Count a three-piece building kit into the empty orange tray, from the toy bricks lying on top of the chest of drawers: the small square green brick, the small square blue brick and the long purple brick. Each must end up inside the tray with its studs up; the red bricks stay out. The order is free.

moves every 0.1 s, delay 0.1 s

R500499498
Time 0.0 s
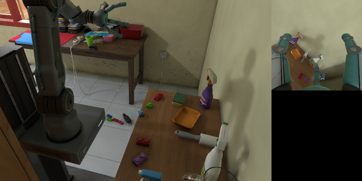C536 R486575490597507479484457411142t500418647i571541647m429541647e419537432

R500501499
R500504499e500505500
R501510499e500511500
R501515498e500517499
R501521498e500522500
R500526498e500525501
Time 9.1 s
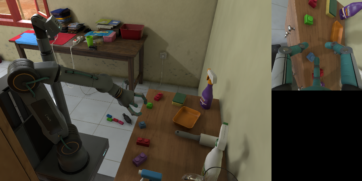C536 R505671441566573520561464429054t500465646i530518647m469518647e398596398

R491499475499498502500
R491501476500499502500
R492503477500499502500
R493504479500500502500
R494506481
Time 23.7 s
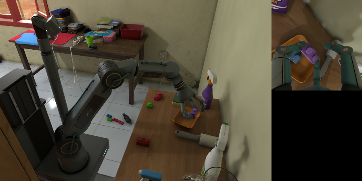C536 R580675438556575464485467407061t500458646i527516645m464522646e473614430

hold
R498511500500499500500
R498522501500498499500
R498528501
R499524501500498500500
R499516500
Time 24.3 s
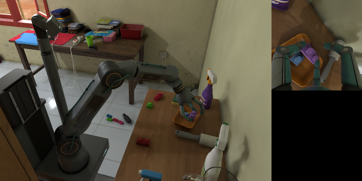C536 R579682438557574465486467407061t500458646i527516645m464522646e473614430

R499509499t500506499m505493499
Rt500502500m502497500
R499501499t500499500i501501500m499500500
Rt500497500i503502500m497501500
Rt500495500i505503500m496502500
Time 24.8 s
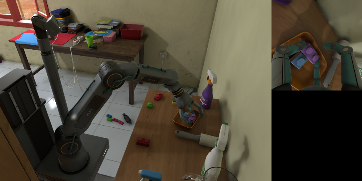C536 R579685438557575466487467407063t500457647i528516645m463523647e474615431

Rt500494500i511506501m495502500
Rt500497500i510506502m497501500
Rt500499500m499500500
R500497499t500501500i504502501
R499488499500500498500i502501500
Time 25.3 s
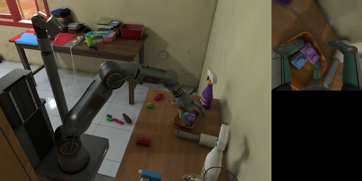C536 R579685438557575466487467407079t500452647i539523647m458524647e474615431

R497476499501499497500t500506500i495497500m505497500
R489465502502495498500t500512500i490494500m510494500
R481462505502490502500t500511500m510494500
R475469507500486506500t500503499i496498499m504497499
R472478508499483509500t500503500i498499500m503498500
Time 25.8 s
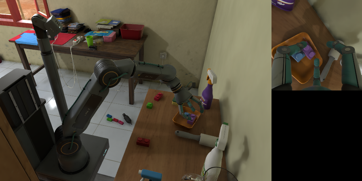C536 R575674440560575471494468405058t500463647i532518647m467519647e466609427

R473487508499481511500t500503499i496498499m503498499
R474492507499480511500t500507499i492496498m507496498
R476495506500479511500t500501500i498499500m502499500
R476496506500479510500i502501501m499501501
R477497506500479509500
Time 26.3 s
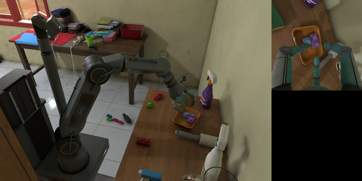C536 R564670444554583486526468409049t500467646i527516646m472516646e458603423

R477497506500479508500
R478498505501479507500
R479498505502478507500
R479499506502478506500
R480499506502477505500
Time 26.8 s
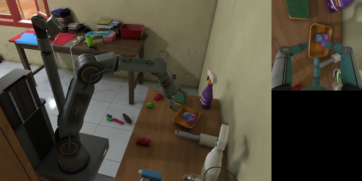C536 R554669447546589503556474422053t500466646i529517647m470517646e452600419

R479499505503477503500
R479499505504477502500
R478500505504478501500
R479500506504478500500
R478501506505478499500
